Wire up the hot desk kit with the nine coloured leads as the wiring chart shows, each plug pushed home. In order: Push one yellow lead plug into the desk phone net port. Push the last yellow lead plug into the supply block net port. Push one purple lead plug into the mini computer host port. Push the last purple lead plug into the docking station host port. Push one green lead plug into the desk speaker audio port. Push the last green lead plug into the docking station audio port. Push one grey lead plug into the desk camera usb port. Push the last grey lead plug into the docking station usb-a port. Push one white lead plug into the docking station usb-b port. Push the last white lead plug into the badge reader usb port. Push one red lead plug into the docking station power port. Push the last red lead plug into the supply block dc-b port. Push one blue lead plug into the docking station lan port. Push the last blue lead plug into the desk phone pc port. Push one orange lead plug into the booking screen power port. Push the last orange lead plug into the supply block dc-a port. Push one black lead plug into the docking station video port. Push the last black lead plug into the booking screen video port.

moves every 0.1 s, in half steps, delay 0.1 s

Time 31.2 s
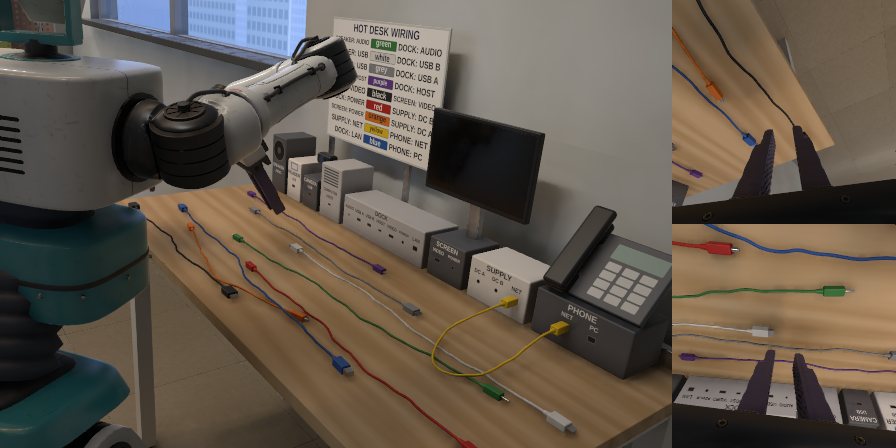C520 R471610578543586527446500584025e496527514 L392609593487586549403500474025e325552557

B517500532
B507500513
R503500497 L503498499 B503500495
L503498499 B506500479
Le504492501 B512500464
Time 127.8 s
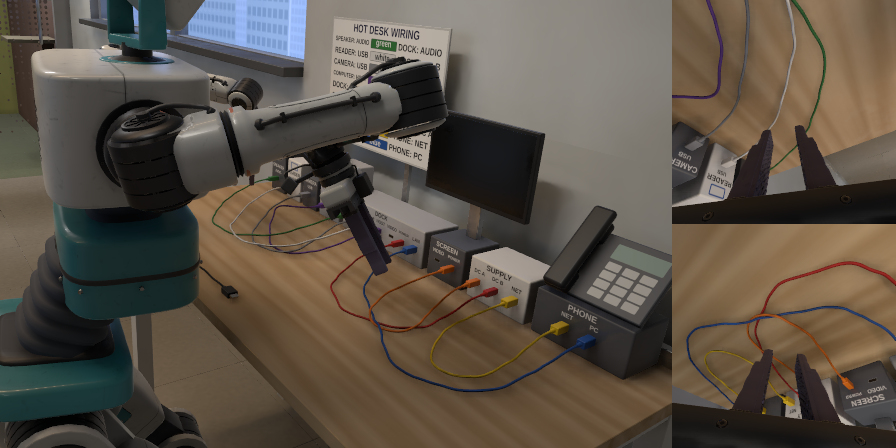C520 R526610499549586485530500595031e524529446 L449610619492587549401501483031e382543602

R487498496499512502500
R496500499500504500500
hold
hold
B500500501
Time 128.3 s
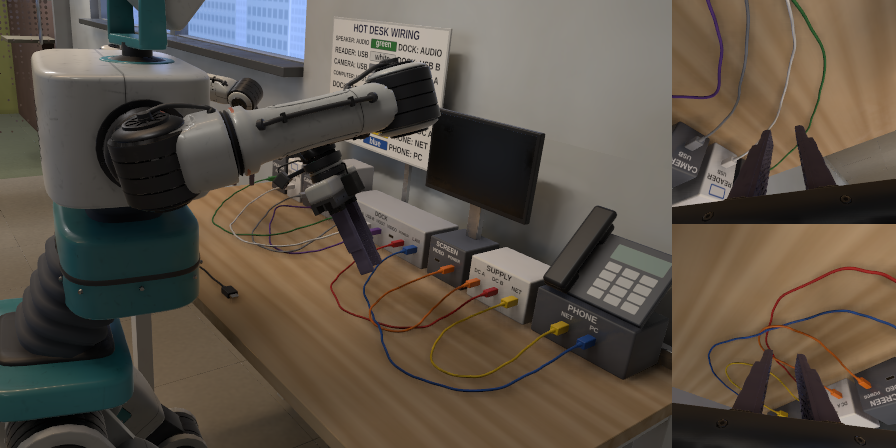C520 R523610498547586480539500592031e523529447 L449610619492587549401501483031e382543602

B500500509
B500500522
L497500501 B500500537
R499500502 B500500551
L497500501 B500500561
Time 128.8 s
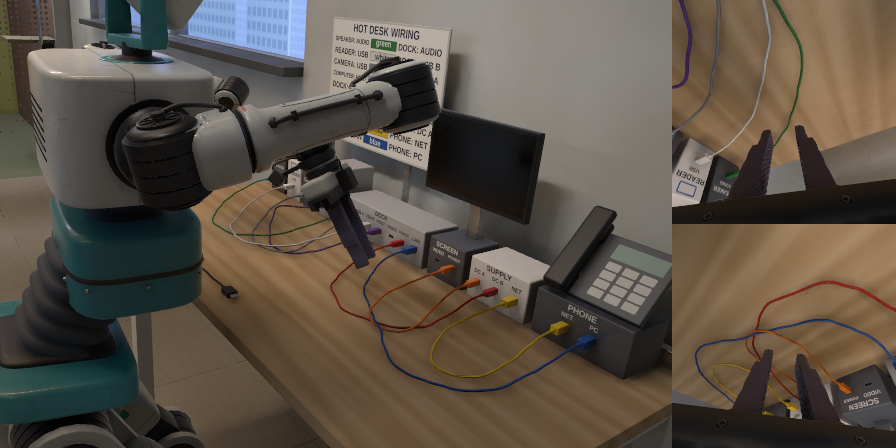C520 R520610509549586485529500596031e525529459 L433610622487587548404500472031e367543598

R497500501 B500500567
B500500568
B500500566
B500500561
B500500551
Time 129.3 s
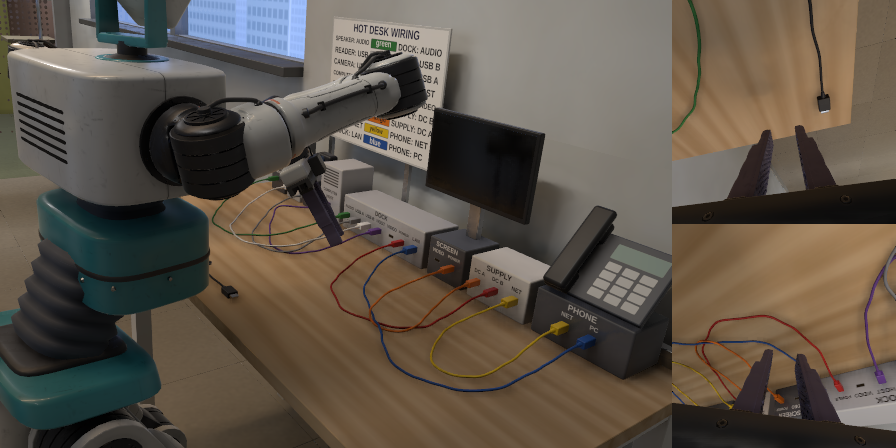C520 R504610536551586499502500600031e523529487 L390610621474587543415501448031e336543581

B500500539
R502500501 B500500524
L503500499
R503500499 L504500499
hold
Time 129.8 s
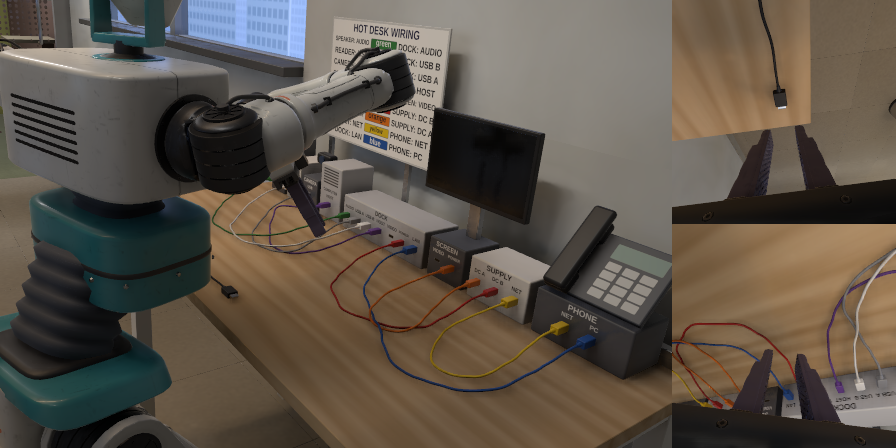C520 R500610541551586502496500600031e521529495 L381610619472587541418501443031e327543575

hold
hold
R485502487500512500500 L500510500
R468504473500524500500 L500520500
R452504460500532500500e465488525 L499526502
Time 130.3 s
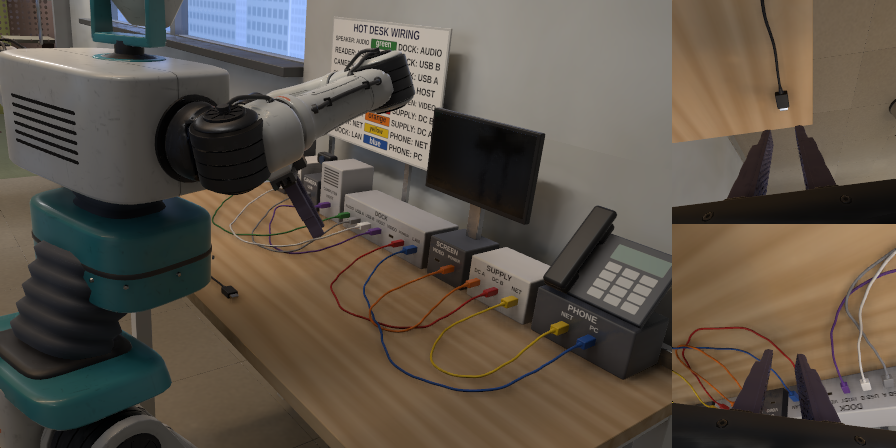C520 R497611538551586498505500600031e520530497 L381613619472586541418500443031e328543575

R438504449500538500500e458482527 L499526502
R432502443499542502500e454482526 L498524499
R430502443499544502500e456478522 L500522500
R428502440499544502500 L500514500
R427504440499544502500
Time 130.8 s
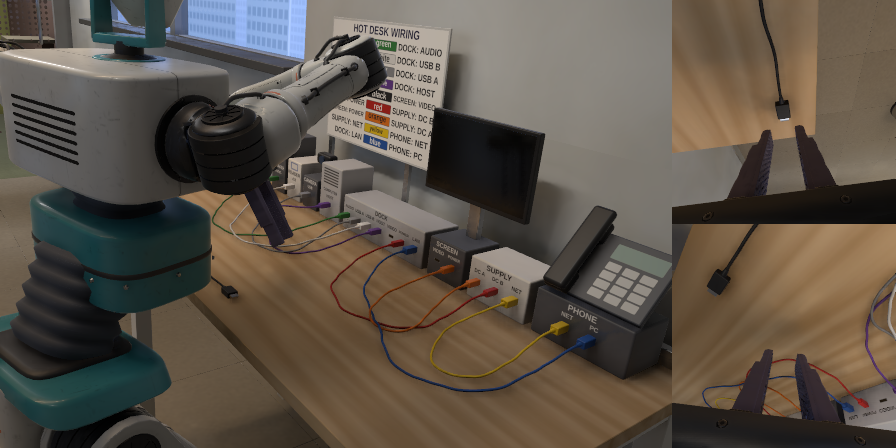C520 R476612521545586477547499588031e508525503 L381619619471586541418500443031e329544576

R428508440499544502500
R432512443499544502500
R441520453499544502500
R455526463499542502500
R472526477499532502500
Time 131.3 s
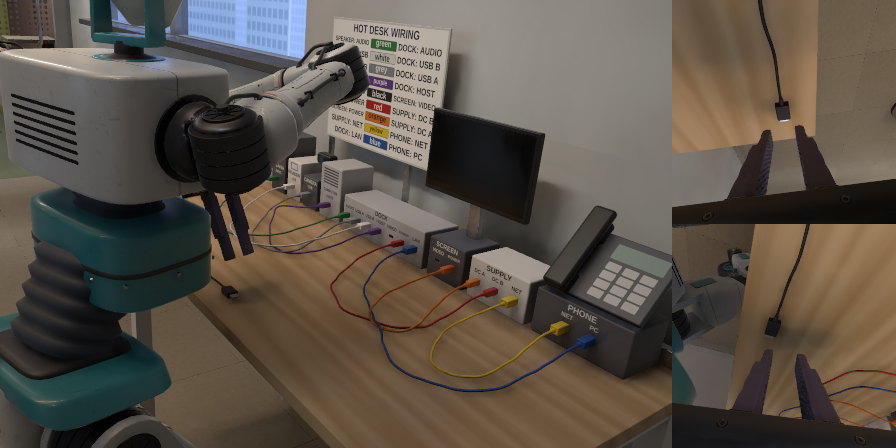C520 R461616509533587462576500565031e503530507 L381619619472587541418501443031e329544576

R485520487500522500500
R493512496500512500500
R498504499
hold
hold
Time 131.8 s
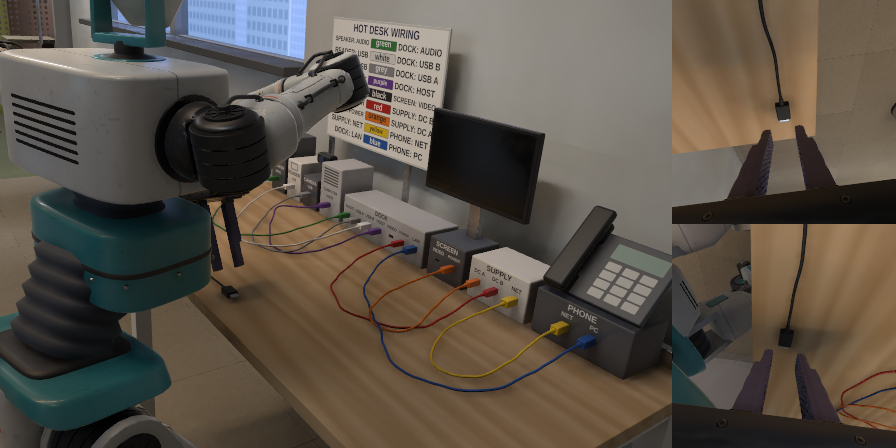C520 R459619507529587459582500557031e504532508 L381619619472587541418501443031e329544576

R501518496500502500500 L501518496499498502500
R504536495 L500536494
R503542497500502500500 L501542496
R501538498 L501538498
R500528500 L500528500
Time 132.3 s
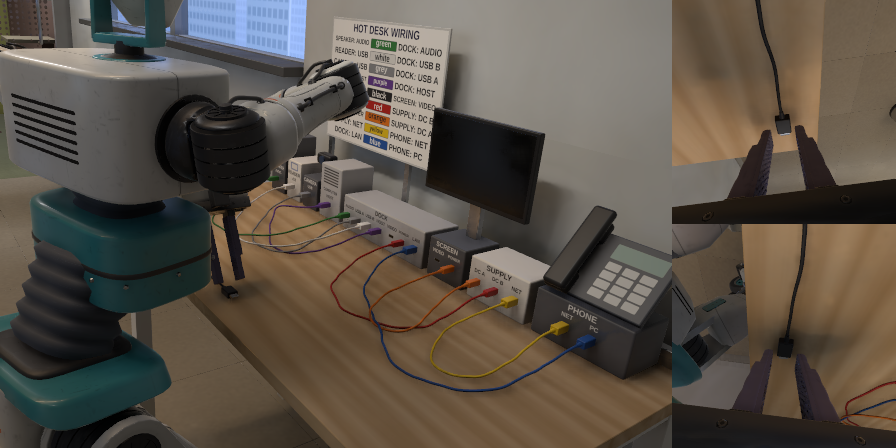C520 R460628507528586458583500556031e503537509 L381628619470586541419500442031e331545578

R500518500 L500518500
R500510500 L500510500
R500506500 L500506500
R500504500
hold
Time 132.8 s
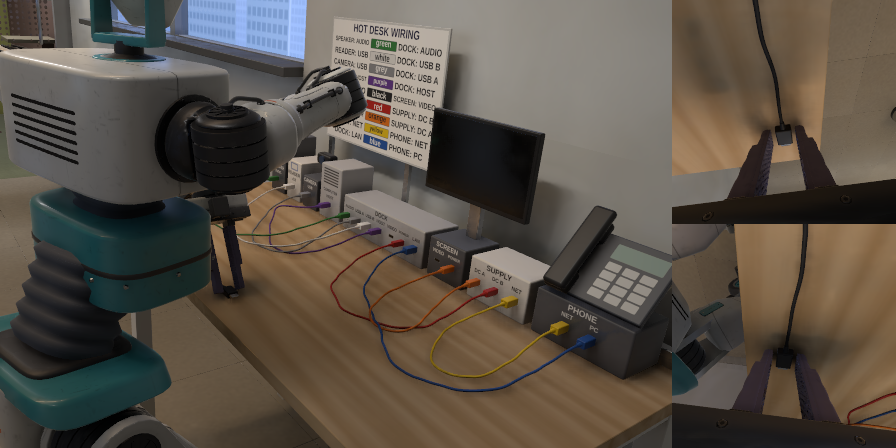C520 R460630507528586458583500556031e503538509 L381630619470586541419500442031e332545578

hold
R500500500500500500469 L500500500500500500469
hold
hold
hold
hold
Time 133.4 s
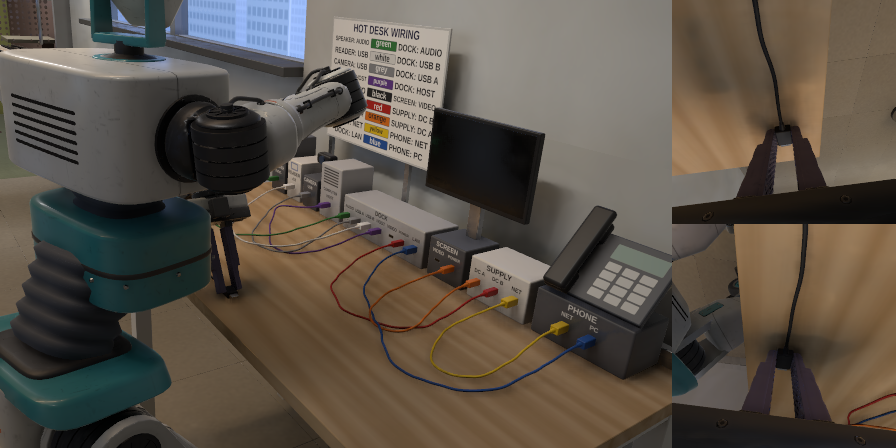C520 R459630507528587458583500556020e503539509 L381630619470586541419500442020e332545578

hold
R506482506500498500500 L511484504500502500500
R514464515500494500500 L525468506500506500500
R523456520500488500500 L543454503500512500500
R530454518500480500500 L559448497500520500500
R536452518500474500500 L578446491500526500500
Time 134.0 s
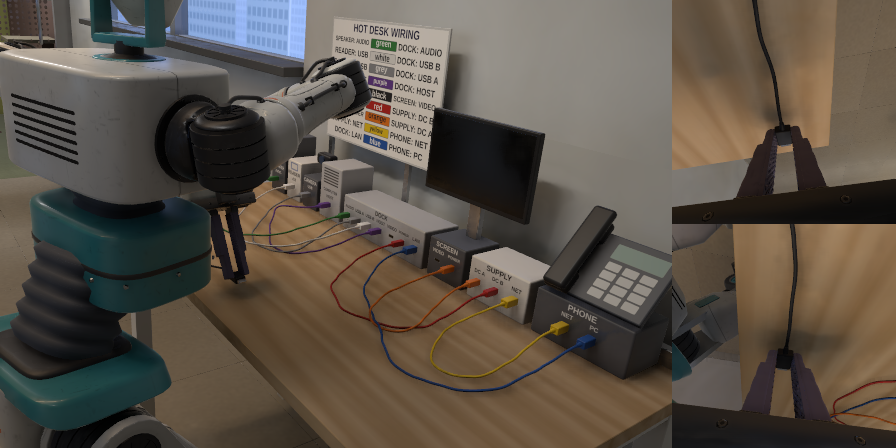C520 R464621510531587461577500563020e505533507 L390621619475586544413500450020e335543580

R541454517500472500500 L591448484500528500500
R544456514498472499500 L598454476500528500500e558472528
R546460512499472497500 L601460471500528500500e569466528
R547462510501472498500 L602466467500528500500e574470525
R551466510500472500500 L602472462498528499500e573476521
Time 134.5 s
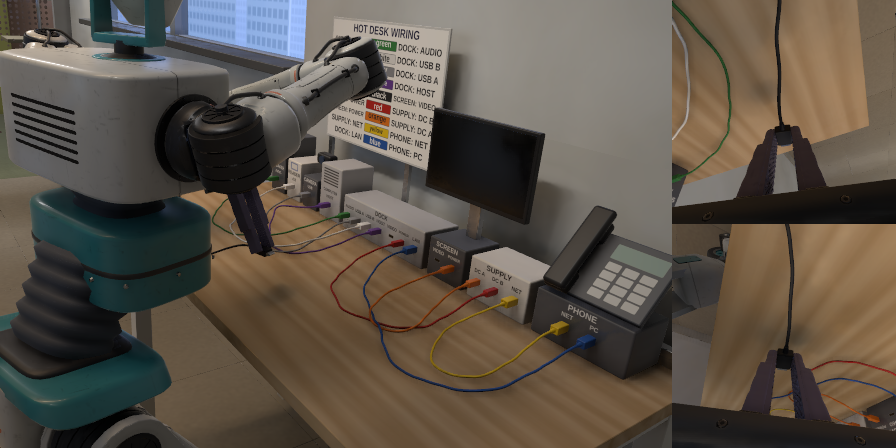C520 R476609514541587471557500582020e511524501 L417608612487586549403499475020e353535588

R555468506500472500500 L602478460499528497500e577478515
R555472505500472500500 L603482459501528498500e580482512
R558476503500472500500 L602484456500530500500e581486508
R560478504499472497500 L602488456498530499500e581484502
R560482502499472497500 L602492456499528497500
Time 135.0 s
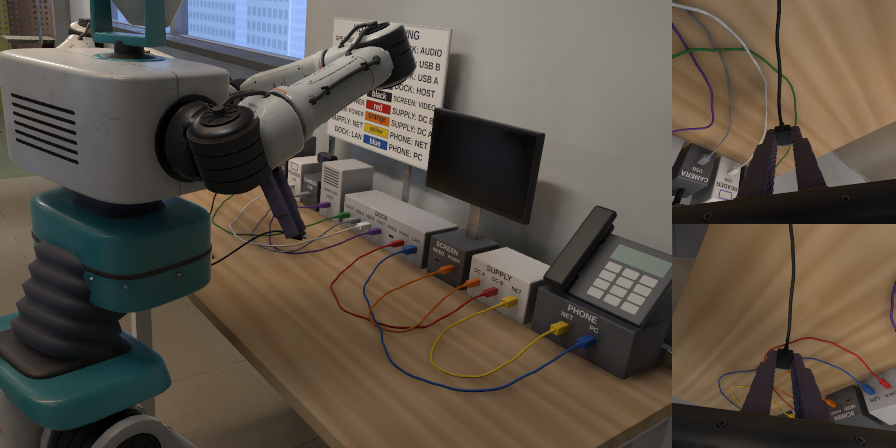C520 R494601515548587485531500595020e522518490 L448603599502587550400499505020e376530591

R561484500500472500500 L602494454501528498500
R561488500500472500500e538486445 L602496454501530498500
R561492500500472500500 L602500454501530498500
R563494501501472498500 L602504454500528500500e579500482
R563498499501472498500 L603506452500528500500e578502478
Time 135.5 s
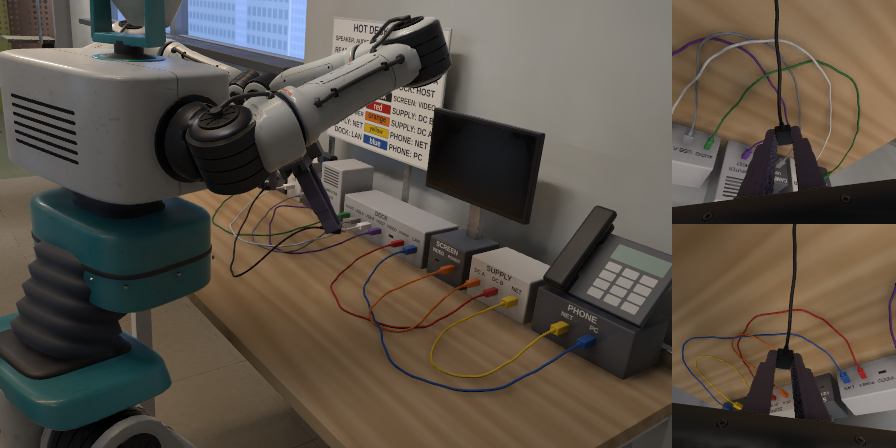C520 R509599515550587497506500600020e533516474 L473603587514586548404499529020e398529587

R564502497500472500500 L603508452501530498500e570506476
R561506500500472500500 L600512455501530498500e567510473
R561510500500472500500 L600516455499528497500e566514470
R561512500500472500500 L601520458499528497500
R561518500500472500500 L600526460501530498500
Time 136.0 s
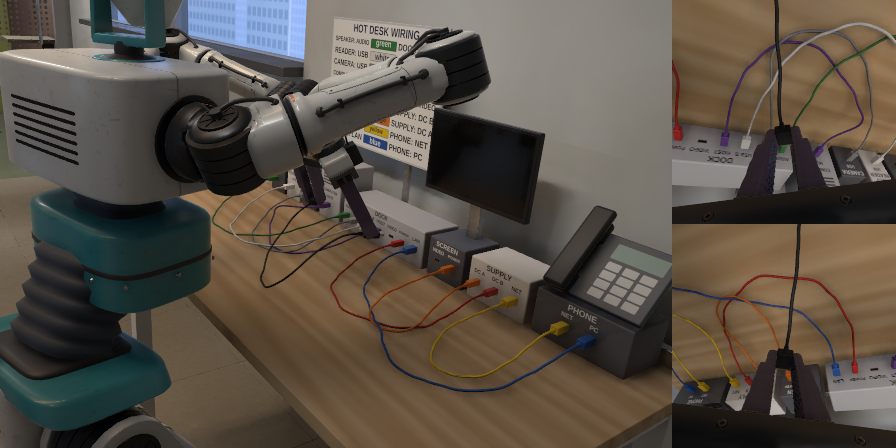C520 R526601515548587510479500598020e542520454 L501607574526587542415500553020e418533579

R558522501501472498500 L600532462501530498500
R555526505501472498500 L594536468501528498500e551528463
R553530506500472500500 L582538477501528498500
R548536507500472500500 L567538485501530498500
R541540509500472500500 L552536493501528498500
